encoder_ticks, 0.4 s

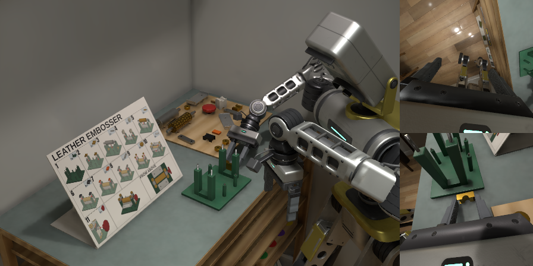R joints 95 128 -128 128 120 -29 -72, 273 -357 26, 63 47 -61, 60 -80 0, 39. L joints 123 45 -96 111 -62 97 -113, 369 165 264, 0 0 -100, 0 -100 0, 110. Torso joints 413. Base. Camera 862 1045 1045, -27 -81 -51, -95 32 -1
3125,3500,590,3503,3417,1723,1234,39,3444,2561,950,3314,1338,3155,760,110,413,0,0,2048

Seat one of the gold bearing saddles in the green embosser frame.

3052,3501,724,3536,3400,1683,1329,29,3444,2561,950,3314,1338,3155,759,110,413,0,0,2048
